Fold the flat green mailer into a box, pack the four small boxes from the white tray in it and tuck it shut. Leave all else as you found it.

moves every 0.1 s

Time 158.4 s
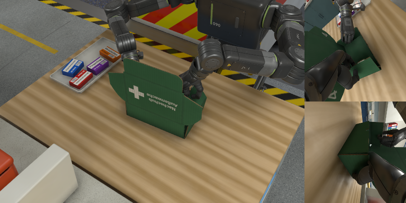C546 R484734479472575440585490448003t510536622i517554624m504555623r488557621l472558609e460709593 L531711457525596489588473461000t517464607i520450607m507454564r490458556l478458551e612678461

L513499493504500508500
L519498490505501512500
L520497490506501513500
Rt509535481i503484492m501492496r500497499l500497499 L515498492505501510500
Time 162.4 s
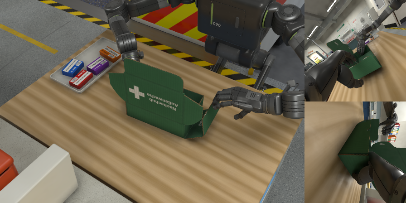C546 R484734479470574440586494449003t510537622i519554624m504556623r487557621l471558610e460708593 L560706440456586524576550459062t515493624i521414625m504417625r487415621l472415609e653700463

L509502496505501509500t500495500i500505500m500503500r500504500
L509503496505501509500t500501500i501500500m500501500
L509502495505501509500t500491500i500504500m500504500
L507506497505501509500t500498500i500501500m500501500r500501500
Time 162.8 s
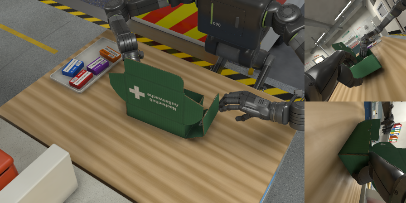C546 R484734479469574441586496449003t510537622i519554624m504556623r487557621l471558610e460707592 L563706439446579530569562462053t515488624i521419625m504420625r487419621l472418609e655704465

L498523502505500509500t500492500i500505500m500502500e503516505
L487540508505500509500t500502500i500499500m500499500e497529508
L474546515505500508500m500499500e489536509
L466538519504500507500
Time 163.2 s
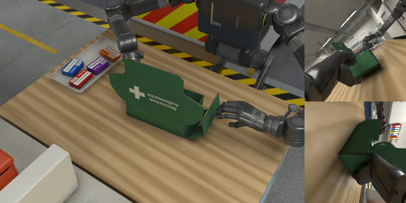C546 R484734479469574441586496449003t510537622i519554624m504556623r487557621l471558610e460707592 L559718441437569535561572467049t515485624i521421625m504421625r487419621l472418609e654714468

L464522521502500504500
L466506520
L468492519498500498500
L469485518496500494500
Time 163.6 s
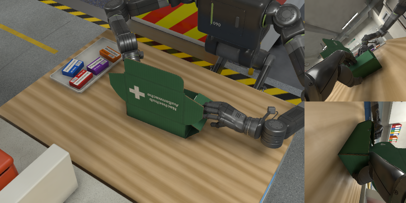C546 R484734479469574441586496449003t510537622i519554624m504556623r487557621l471558610e460707592 L546723449435567536559574468051t515486624i521420625m504421625r487419621l472418609e648720468

L470482517493500489500
L471486517492500484500e483473486
L475492515490500482500e482470486
L480498512490500482500t500498500e482472488
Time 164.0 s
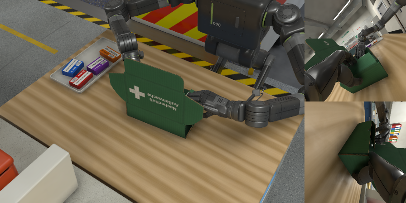C546 R484734479469574441586495449003t510537622i519554624m504556623r487557621l471558610e460707592 L535719454449581529571558461053t515488624i521420625m504420625r487419621l472418609e641711463

L487502508490500482500e483475491
L492503505491500484500t500497500
L497502502493500489500
hold
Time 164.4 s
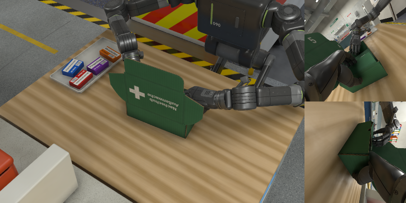C546 R484734479469574441586495449003t510537622i519554624m504556623r487557621l471558610e460707592 L532720456467593519581537455052t515487624i521420625m504420625r487419621l472418609e635702461

Rt506534482i501481490r501498500
Lt500498500
hold
L500501501498500497500t500499500i500505500r500505500l500505500
L499504501495500491500
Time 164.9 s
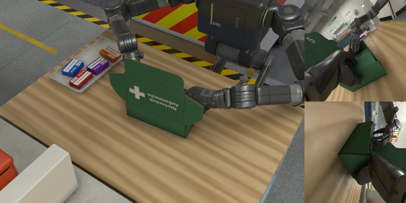C546 R484734479469574441586495449003t510537622i519554624m504556623r487557622l471558610e460707592 L532721456469594517582535454051t515486624i521421625m504420625r487420621l472419609e635702460

L499506501493500487500t500501500i500505500r500505500l500505500
L499508501492500485500t500492499m500502500r500504500l500503500
L500508501490499489500t500491499i500501500
L501507501487499495500t500490499i500501500m500503500r500503500l500502500
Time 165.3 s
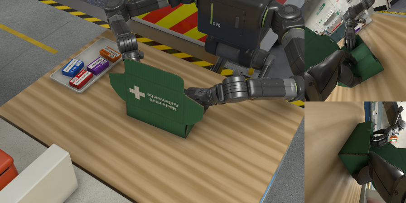C546 R484734479469574441586495449003t510537622i519554624m504556623r487557622l471558610e460707592 L532724456486599507586516452044t515483624i521425625m504422625r488426621l472424609e630697460

L502506500485499500500i500503500m500503500r500503500l500503500
L502506499485498501500t500494499i500506499m500503499
L502505499484498504500t500493500i500507499m500504500r500503500l500503500e515496501
L502505498484498508500t500492499i500507499m500504500l500503500e521500502
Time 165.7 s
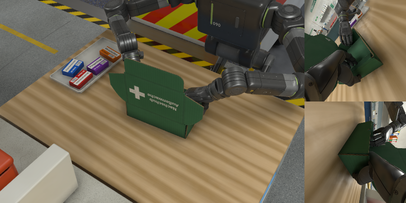C546 R484734479469574441586495449003t510537622i519554624m504556623r487557622l471558610e460707592 L533726455485598487587507452036t515477624i521429625m504425625r488429621l472427609e634695460

L503505497484498512500t500491499r500502500e526504503
L503506496484498514500t500490498i500507499m500504499r500503500l500503500
L503505496484498514500t500491498i500507499m500504499r500504500l500503500
L502505496485497515500t500491498i500508498m500504499l500503500
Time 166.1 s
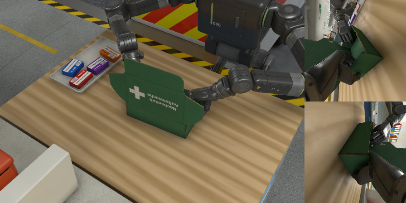C546 R484734479469574441586495449003t510537622i519554624m504556623r487557622l471558610e460707592 L533728452469589466587511452023t516470623i521433625m504430624r488433621l472431609e644697461

L502505496486497515500t500492498i499508498m500504500r500503500l501503500
L502506495486497515500t500492498i499509498
L501506496489498511500t501491498i499510498m500503500r500502500l500502500
L500507497494499506500t501491498i500512498m500503500r500502500l500502500
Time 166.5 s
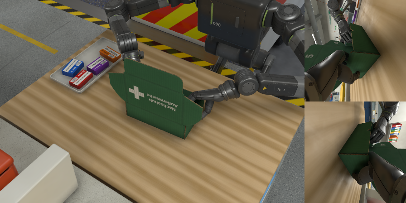C546 R484734479468574441586496449003t510537622i519554624m504556623r487557622l470557610e460707592 L534729451455574450586520452018t515466622i521434625m504434624r488436621l473434609e652702464

L499507498t501490498i500513497
L499506497t502487497i500514496m500504499r500502500l500502500
Lt502485496i499514496m500505499r500503500l500502500
Lt503483494i499515495m500505498l500502500
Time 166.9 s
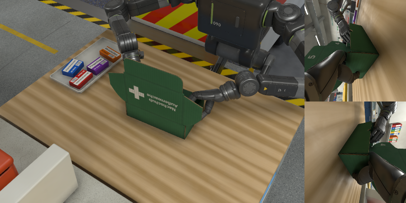C546 R484734479468574441586496448003t510537622i519554624m504556623r487557622l470557610e460707592 L533729451453572449585521452015t515466623i521436625m504436624r488438622l472436609e653703464

Lt503482494i499516495m500505498r500504499l500502500
L499506497t504481493i499516495m500505498r500505498l500502500
L499509497
L499512497t504479492i499517494m500505498
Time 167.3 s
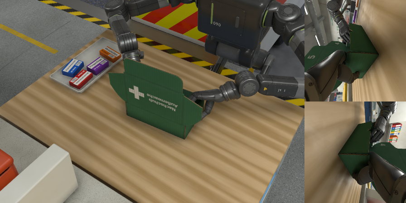C546 R484734479468574441586496448003t510537622i519554624m504556623r487557622l470557610e460707592 L533729451453572449585521452013t514465622i521438625m504437624r487439621l472439609e653703464

L500515497
L499518497t506478492m501506498
Rt505534482m501492496r500497499l501498500 L499519497t505476490i500514495m501505498l501502499
L499519497
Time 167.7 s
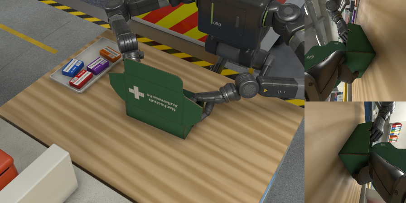C546 R484734479468574441586496448003t510537622i519554624m504556623r487557622l471557610e460707592 L534731451453571448585521451008t511464622i520442624m504440623r487439621l472437609e653704464

L499516498t507475489i500512495r501504499
Lt508475489i500512495m500504499l501502500
Lt508474489i500513495
Lt509474488
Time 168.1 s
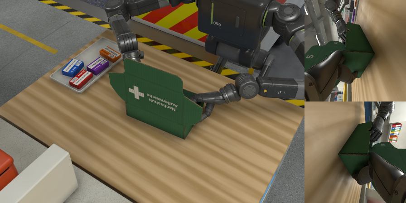C546 R484734479468574441586496448003t509537622i519554624m505556623r487557622l471557610e460707592 L534732451453571448585520452006t510462621i521443623m504440623r487438622l472436610e653705464

Lt509473487i499513494m500505498l501504499
L498515498t509474488i499513495m500504498
L497518498t508480492i499510496m500503499l501503499
L497521499t508483494i499507497m500501500r500503499
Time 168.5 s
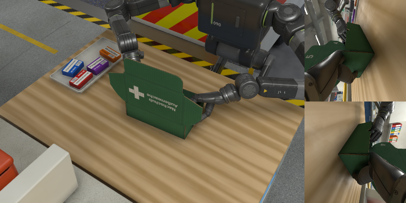C546 R484734479468574441586496448003t509537622i519554624m505556623r487557622l471557610e460707592 L534732451453571448585520452005t510462621i521443623m504440623r487438622l472436609e653705464

L497524499t507486496i499506498
L498526498t507488496i500505498m500500501l501502500
L498528498t507488496i500503499m500499500
L499528498t508488497i500501500
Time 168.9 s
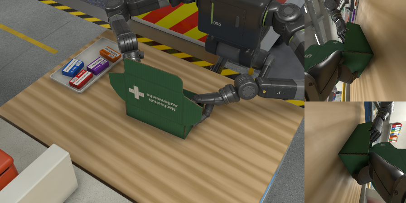C546 R484734479468574441586496448003t509537622i519554624m505556623r487557622l471557610e460707592 L534733451454573449586521453006t509464622i521446622m504440624r487440621l472437609e652705464

Lt508489497m500499500
L499525497
hold
Lt507489497i500500499
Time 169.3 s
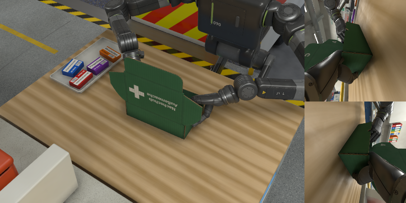C546 R484734479468574441585496448003t510537622i519554624m505555623r487557622l471557610e460707592 L533734451455574450586521453008t509465622i521446623m504439624r487440621l472437609e652705464

Rt505532485i501482491m500493497l500499500 L499523497t506490497i500499500
R499504499498498497500t502515495i501492497m500497499r500499500l500499500 L499518497t503495499i500500501r500501500l500501500
R498500498495497493500t500499500i501500500m500501500r500501500l500501500 L499511497t500501500i500500501r500499500l500499500
R496496497493497490500i500501500 L499503497i500499500m500499500
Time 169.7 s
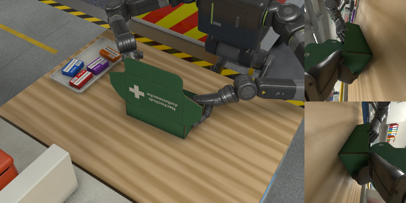C546 R484734479473574439586490450006t510534623i520554624m505556624r487557622l471558610e460708593 L533734451455575451586520453010t509467622i521445623m504439624r487440621l472437609e652705464

R495493497493497489500t500499499i499502500m500502500r500502500l500502500 L499496496t500501500m500498500r500498500l500498500
R495493498494498492500i499503500m500503500r500503500l500502500 L499493497t500502500i500497500m500497500r500497500l500497500
Rt500498499i500504500m500504500r500504500l499502500 Lt500504500i500496500m500495500r500495500l500495500
Rt502491501i501511501m500511501r500512500l500511499 Lt503511501i500485501m500489501r500489500l500489500
